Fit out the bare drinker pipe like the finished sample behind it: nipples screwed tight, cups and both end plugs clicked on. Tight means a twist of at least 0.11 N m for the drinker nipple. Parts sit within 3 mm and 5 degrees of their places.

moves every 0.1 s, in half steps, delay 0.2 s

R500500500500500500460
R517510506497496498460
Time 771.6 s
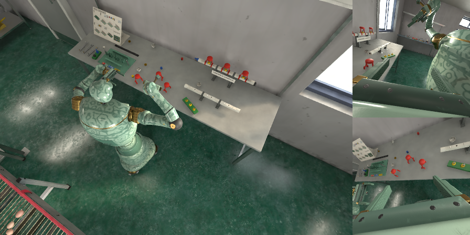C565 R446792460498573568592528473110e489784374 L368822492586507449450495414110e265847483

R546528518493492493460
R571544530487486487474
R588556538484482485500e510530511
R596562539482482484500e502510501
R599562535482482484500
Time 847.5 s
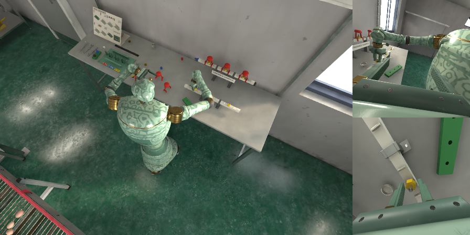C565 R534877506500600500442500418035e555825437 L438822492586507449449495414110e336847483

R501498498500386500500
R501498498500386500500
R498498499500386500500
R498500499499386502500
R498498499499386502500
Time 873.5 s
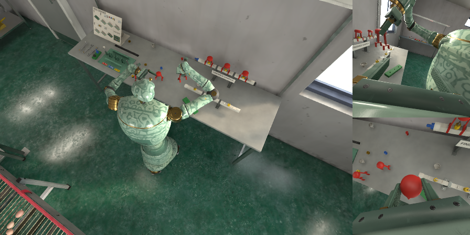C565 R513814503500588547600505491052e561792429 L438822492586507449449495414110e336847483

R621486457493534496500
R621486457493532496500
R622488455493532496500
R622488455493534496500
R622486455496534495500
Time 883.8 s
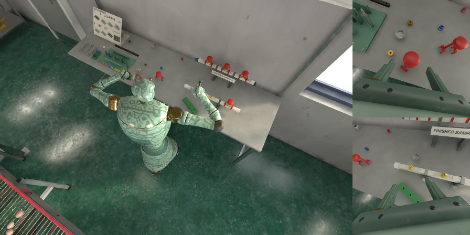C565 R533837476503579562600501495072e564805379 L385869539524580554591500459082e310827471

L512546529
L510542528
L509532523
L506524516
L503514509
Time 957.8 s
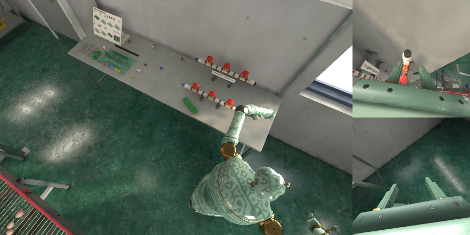C565 R712837228552579533553500415071e650805147 L644864432451576543442509419042e600794406

L480442458500512478500
L485458471500508486500
L493478486498504492500
L497492493
L498498499500500500500
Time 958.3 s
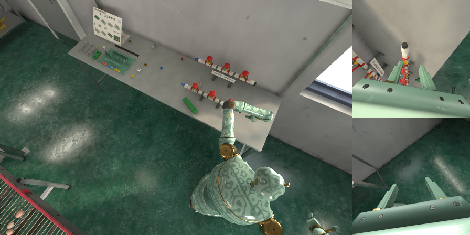C565 R712837228552579533553500415071e650805147 L639848421474584548436522426042e582789408

hold
hold
hold
hold
hold
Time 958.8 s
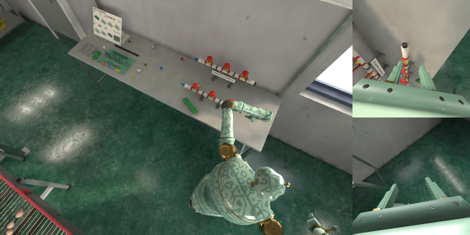C565 R712836228552579533553500415071e650805147 L638848421474584548436522427042e582789408

hold
hold
hold
hold
hold
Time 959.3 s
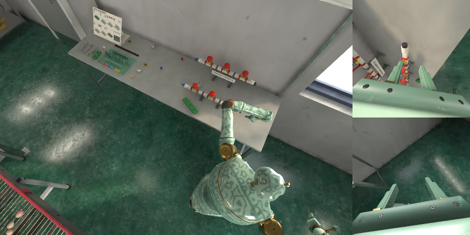C565 R712836228552579533553500415071e650805147 L638848421474584548436522427042e582789408

done
